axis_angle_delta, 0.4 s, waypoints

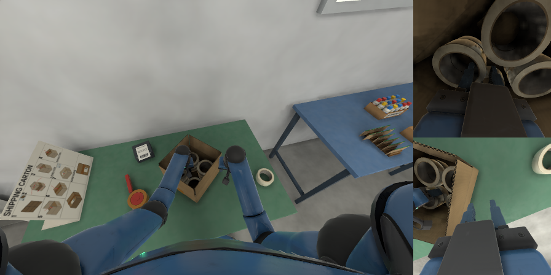R 446 -131 250, 20 3 -98, -18 -98 -7, 36. L 523 89 94, 0 2 -100, 11 -99 -2, 36. Base. Camera 105 -6 978, 61 -5 -79, -7 -100 0

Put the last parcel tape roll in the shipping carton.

right position: 3.2 -12.1 -5.8; rotation: 0.06 0.34 -0.94 17.2; gripper: 5.0
left position: 0.3 -1.3 11.9; rotation: 0.16 -0.99 0.00 4.5
base: 0.0 0.0 0.0
